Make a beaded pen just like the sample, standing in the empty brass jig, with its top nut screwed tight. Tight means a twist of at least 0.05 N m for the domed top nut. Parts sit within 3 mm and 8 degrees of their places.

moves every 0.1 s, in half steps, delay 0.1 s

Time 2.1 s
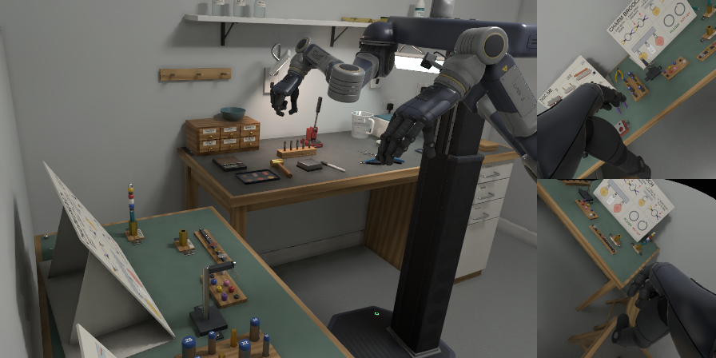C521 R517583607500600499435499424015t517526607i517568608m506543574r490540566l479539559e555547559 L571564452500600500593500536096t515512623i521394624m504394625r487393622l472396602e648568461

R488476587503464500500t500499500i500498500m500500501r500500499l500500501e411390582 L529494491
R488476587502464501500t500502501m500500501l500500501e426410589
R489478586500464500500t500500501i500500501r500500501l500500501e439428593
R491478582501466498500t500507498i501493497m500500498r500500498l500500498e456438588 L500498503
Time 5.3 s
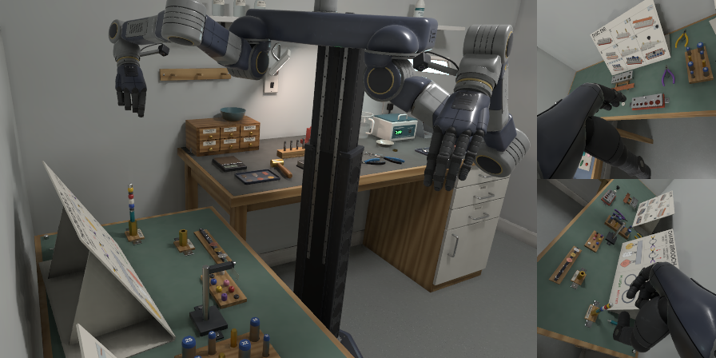C521 R414575543500600500537500407011t517528606i517565608m506543574r490540566l478539560e452511515 L576563427500600500555500584096t515512623i521394624m504394625r487393622l472396602e631569482

hold
hold
hold
hold
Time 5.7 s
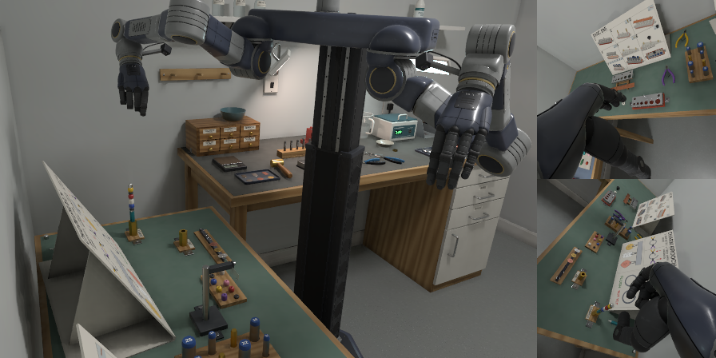C521 R415574544500600500537500407011t517528606i517565608m506543574r490540566l478539560e452511515 L577563427500600500555500584096t515512623i521394624m504394625r487393622l472396602e631569482

hold
hold
hold
hold
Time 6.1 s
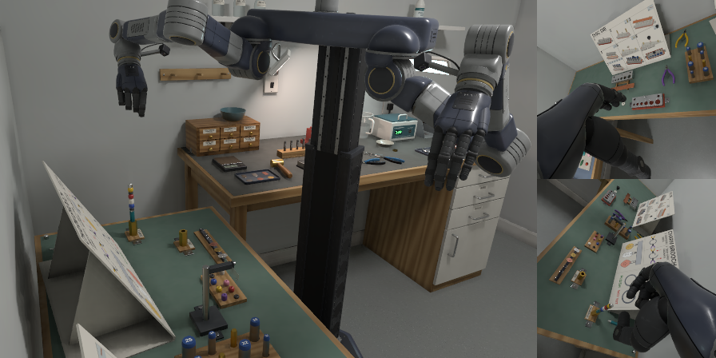C521 R414575543500600500537500407011t517528606i517565608m506543574r490540566l478539560e452511515 L576563427500600500555500584096t515512623i521394624m504394625r487393622l472396602e631569482

hold
R499508502e500508500 L499506502e498506499
R499520502e500520500 L499518502e498518499
R500532503e500532500 L500530503e498532499
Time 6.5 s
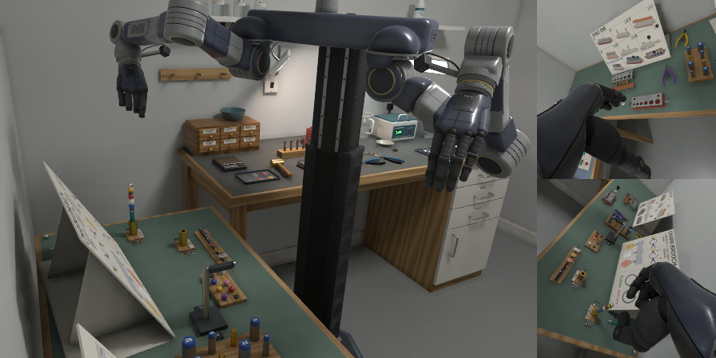C521 R414576543500600500537500407011t517528606i517565608m506543574r490540566l478539560e452511515 L576564427500600500555500584096t515512623i521394624m504394625r487393622l472396602e631569482

R500542503e500542500 L500540503e499542502
R500548503e498546499 L500548503e497546503
R500542503e500542500 L500544503e499544502
R500540503e500542500 L500540503e498542499
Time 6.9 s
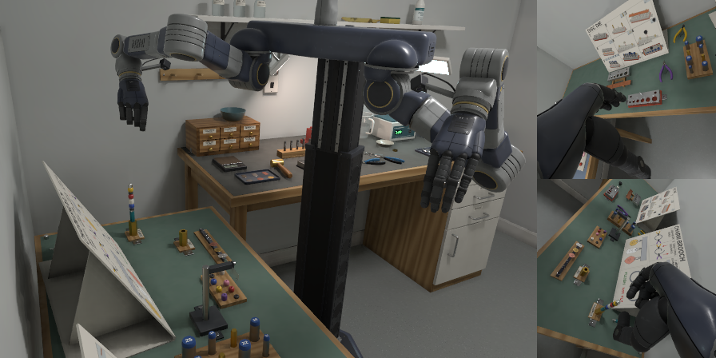C521 R414587543500600500537500407011t517528606i517565608m506543574r490540566l478539560e452522515 L576575427500600500555500583096t515512623i521394624m504394625r487393622l472396602e631580483

R500540503e501542498 L500538503e498540499
R500540503e501540498 L500538503e500538500
R500536503e503536500 L500534503e500536497
R500538503e500538500 L500538503e500538497
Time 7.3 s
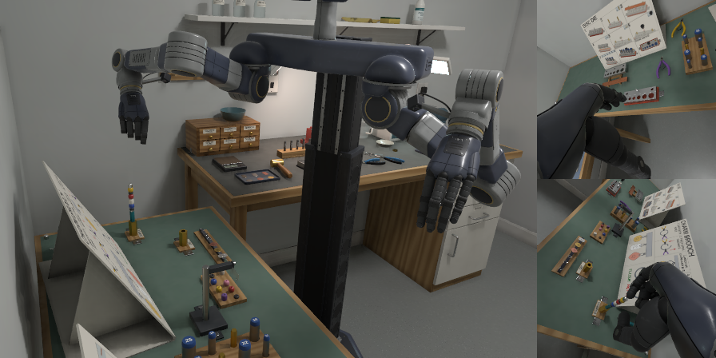C521 R414595543500600500537500407011t517528606i517565608m506543574r490540566l478539560e451529515 L576583427500600500555500584096t515512623i521394624m504394625r487393622l472396602e631587483

R500538503e501540498 L500538503e500538497
R500540503e501542498 L500538503e498540499
R500536503e501540498 L500536503e500538497
R500538503e501540498 L500538503e500538497
